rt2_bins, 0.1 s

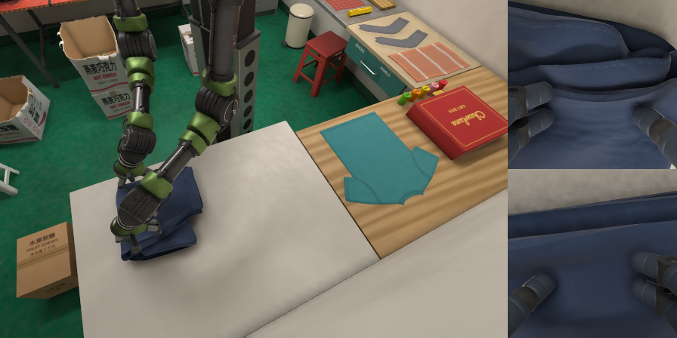R 446 93 56, 5 9 -99, -88 48 0, 59, tips 0 -38 146, 12 38 146, -12 38 146. L 555 241 59, 0 0 -100, 88 -48 0, 61, tips 0 40 145, 12 -38 146, -12 -38 147. Base. Camera 504 617 865, -41 -28 -87, -63 77 5

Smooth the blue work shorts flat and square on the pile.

0 129 128 128 128 128 128 133 128 128 128 128 128 128 128 128 128 129 128 128 128 128 128 128 128 128 128 128 128 128 128 128 128 128 128 128
